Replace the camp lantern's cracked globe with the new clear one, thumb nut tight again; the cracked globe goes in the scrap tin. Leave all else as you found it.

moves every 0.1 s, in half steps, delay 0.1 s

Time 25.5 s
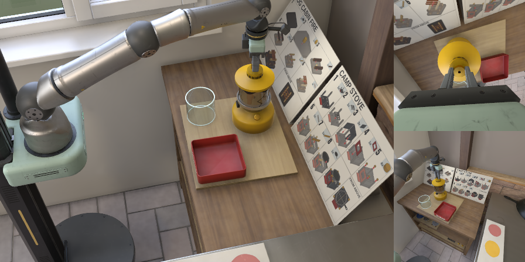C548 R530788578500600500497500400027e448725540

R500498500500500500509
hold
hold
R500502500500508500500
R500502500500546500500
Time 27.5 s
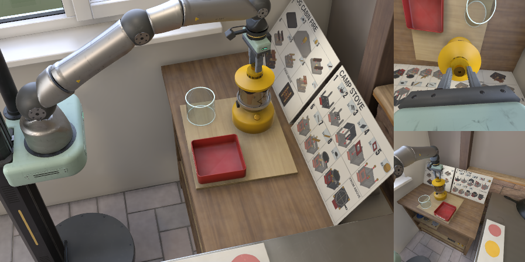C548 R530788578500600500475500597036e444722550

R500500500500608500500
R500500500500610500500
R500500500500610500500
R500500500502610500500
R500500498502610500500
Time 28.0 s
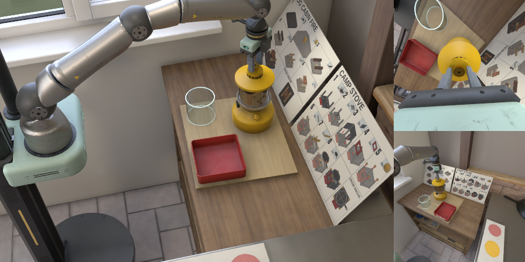C548 R530788578500600500571500571036e443722554

R500500498500610500500
R500502500500610500500
R500502502500610500500
R500500500500610500500
R500500500500602500500
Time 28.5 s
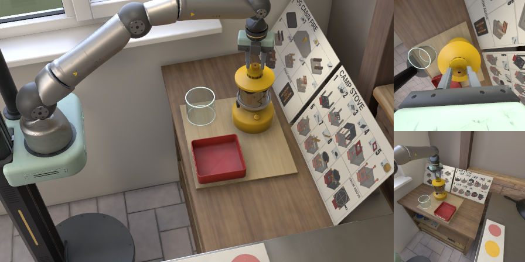C548 R530788578500600500597500474036e441722558

R500500500500564500500
hold
hold
R500500500500500500483
hold
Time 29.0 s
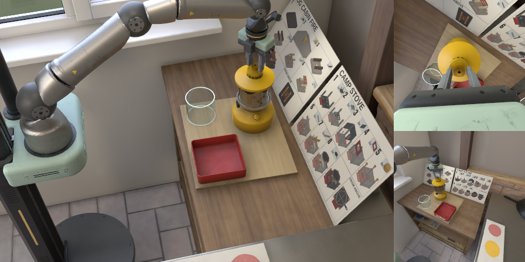C548 R530788578500600500573500431036e441723560

hold
hold
R500500500500492500500
R500500500500452500490
R500500500500412500500
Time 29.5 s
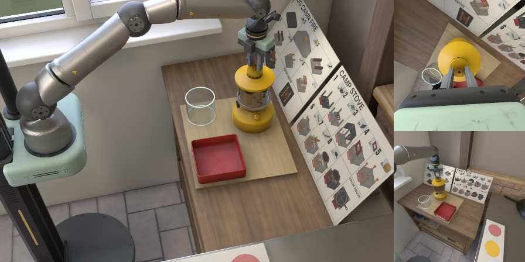C548 R530788578500600500577500437027e441723560

R500500500500394500500
R500500498500390500500
R500500498500390500500
R500500500500390500500
R500500500500390500500
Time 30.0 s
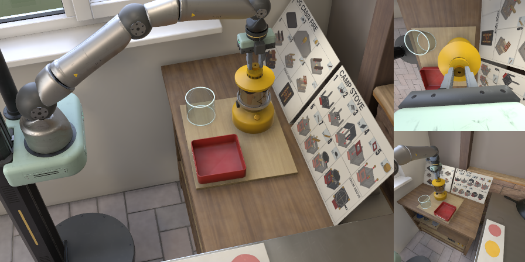C548 R529788578500600500595500532027e442722556

R500500500500390500500
R500500500500390500500
R500500500500390500500
R500500500500392500500
R500500500500390498500
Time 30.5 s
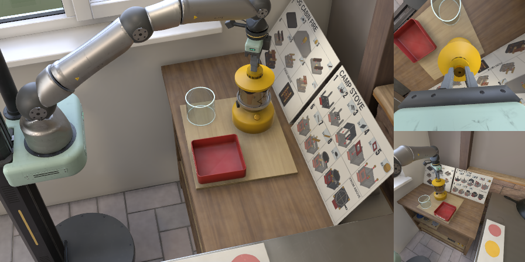C548 R529788578500600500510500599027e443722551

R500500500500390500500
R500500500500390500500
R500500500500390500500
R500500500500390500500
R500500500500390500500
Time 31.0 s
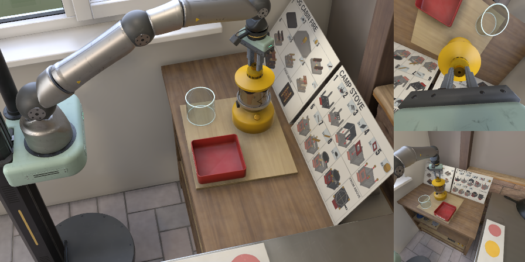C548 R529788578500600500419500559027e445722547

R500500500500390500500
R500500500500390500500
R500500500500390500500e507506479
R500500500500390500500
R500500500500390500500
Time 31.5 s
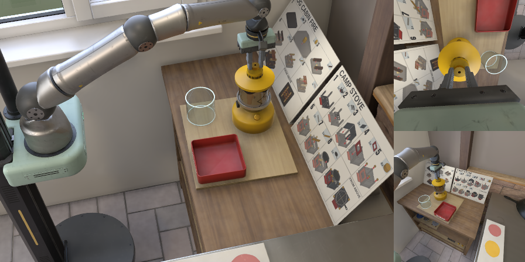C548 R530788578500600500405500469027e446723544

R500500500500390500500
R500500500500390500500
R500500500500390500500
R500500500500398500500
R500500500500436500500
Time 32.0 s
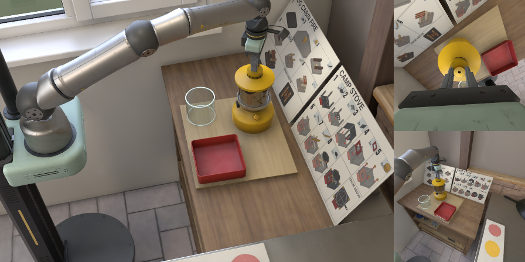C548 R530788578500600500479500402027e447725540

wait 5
R500502500
hold
hold
R500502500500500500510
R500502500500500500509
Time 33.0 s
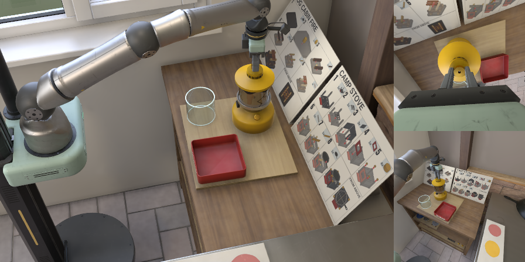C548 R530788578500600500497500400027e448725539

hold
hold
R500500500500524500500
R500500500500568500500
R500500500500600500500
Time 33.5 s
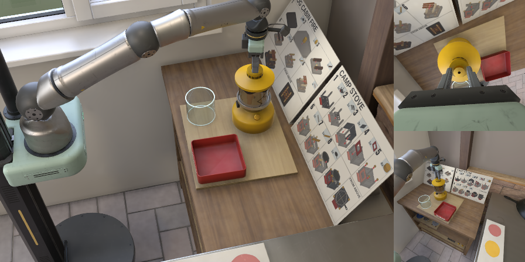C548 R530788578500600500482500402036e448725540

R500500500500610500500
R500500500500610500500
R500500500500610500500
R500500500500610500500
R500500500500610500500
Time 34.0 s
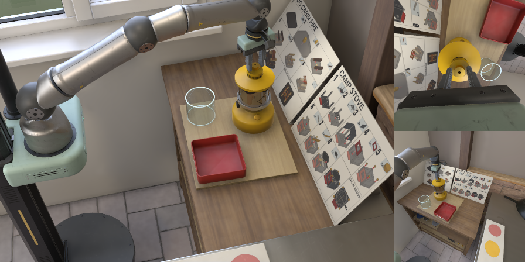C548 R530788578500600500403500475036e446723544

R500500500500610500500
R500500500500610500500
R500500500500610500500
R500500500500608500500
R500500500500608500500
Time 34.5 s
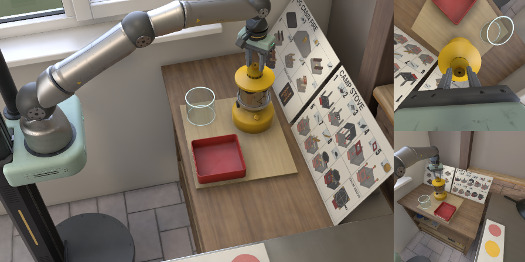C548 R530788578500600500423500563036e445722547

R500500500500610500500
R500500500500610500500
R500500500500610500500
R500500500500610500500
R500500500500610500500
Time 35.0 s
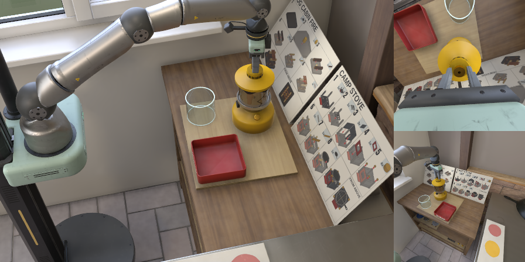C548 R530788578500600500516500599036e443722551

R500500500500610500500
R500500500500610500500
R500500500500610500500
R500500500500610500500
R500502498500610500500
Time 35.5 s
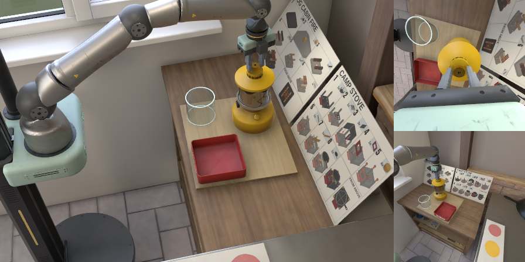C548 R530788578500600500597500525036e442722556

R500502500500608498500
R500500500500610498500
R500500500500610500500
R500500498500584500500
R500500500500540500500
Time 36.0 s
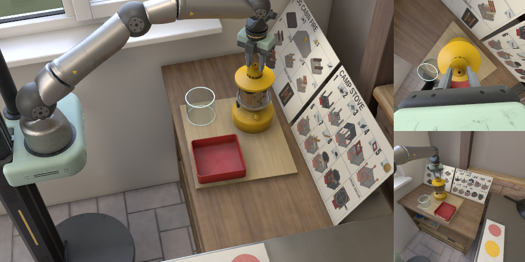C548 R530788578500600500579500439036e441722560

hold
hold
R502502500500500500484
hold
R500500500
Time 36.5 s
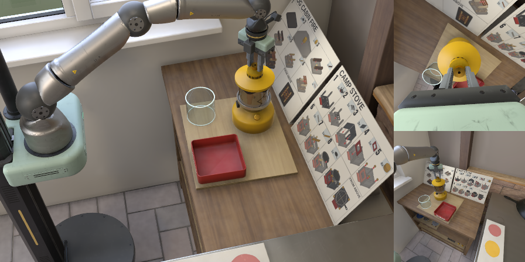C548 R530788578500600500572500431027e441723560

hold
R500500500500474500500
R500500500500432500500
R500500500500402500490
R500500500500394500500
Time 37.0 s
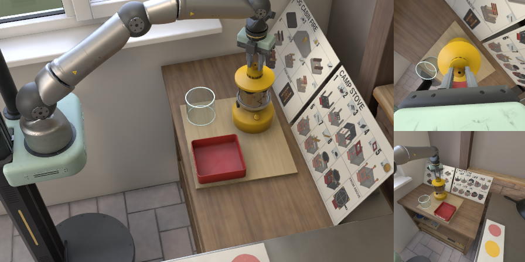C548 R530788578500600500595500469027e441722559

R500500500500394500500
R500500500500392500500e505498477
R500500500500392500500
R500500500500394500500
R500500500500394500500
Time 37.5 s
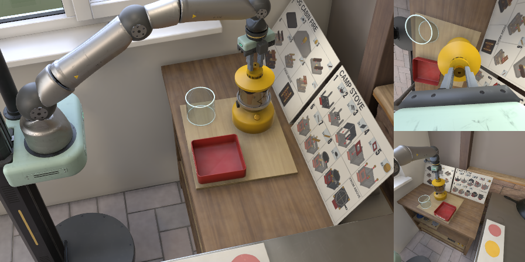C548 R530788578500600500583500556027e442722555

R500500500500392500500
R500500500500392500500
R500500500500394500500
R500500500500394500500
R500500500500394500500
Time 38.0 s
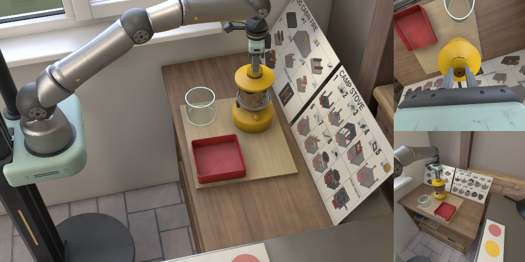C548 R529788578500600500496500600027e444722551

R500500500500392500500
R500500500500392500500
R500500500500394500500
R500500500500394500500
R500500500500392500500
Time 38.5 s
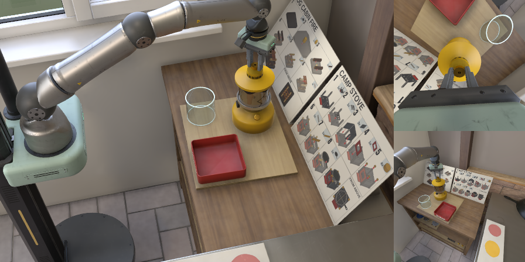C548 R530788578500600500408500540027e445723546

R500500500500392500500
R500500500500394500500
R500500500500394500500
R500500500500392500500
R500500500500392500500
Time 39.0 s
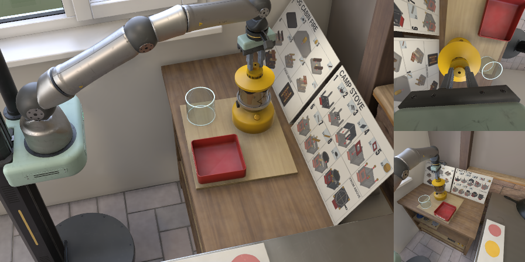C548 R530788578500600500413499451027e446724544

R500500500500418500500
R500500500500462500500
hold
hold
hold
R500496500
